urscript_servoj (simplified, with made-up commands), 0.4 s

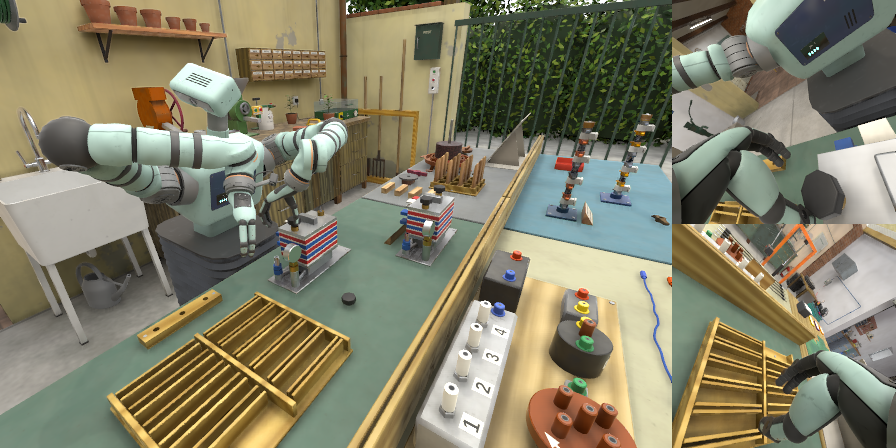R joints 139 77 -108 123 -137 115 -113, 496 -264 205, -6 -14 -99, 77 -64 4, 38, tips 12 14 104, 20 64 105, 5 65 105. L joints 121 27 -84 74 -63 95 72, 436 -98 181, 0 0 -100, 83 56 1, 57, tips 10 0 104, 20 -70 105, 5 -70 105. Torso joints 149. Base. Camera 989 -634 537, -52 74 -44, 83 56 -3
right: servoj([2.4203, 1.3430, -1.8875, 2.1536, -2.3887, 2.0134, -1.9786])
right: rq_move(135)
right: set_thumb([0.012, 0.014, 0.104])
right: set_index([0.020, 0.064, 0.105])
right: set_middle([0.005, 0.065, 0.105])
left: servoj([2.1102, 0.4771, -1.4588, 1.2872, -1.1064, 1.6498, 1.2635])
left: rq_move(73)
left: set_thumb([0.010, 0.000, 0.104])
left: set_index([0.020, -0.070, 0.105])
left: set_middle([0.005, -0.070, 0.105])
set_torso([0.149])
set_base([0.000, 0.000, 0.0000])

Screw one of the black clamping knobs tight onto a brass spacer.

right: servoj([2.4190, 1.3357, -1.8865, 2.1488, -2.3873, 2.0141, -1.9775])
right: rq_move(136)
right: set_index([0.020, 0.065, 0.105])
right: set_middle([0.005, 0.064, 0.105])
left: servoj([2.0907, 0.5763, -1.4329, 1.4866, -1.0926, 1.5568, 1.3754])
left: rq_move(105)
left: set_thumb([0.013, -0.011, 0.104])
set_base([0.000, 0.000, 0.0002])
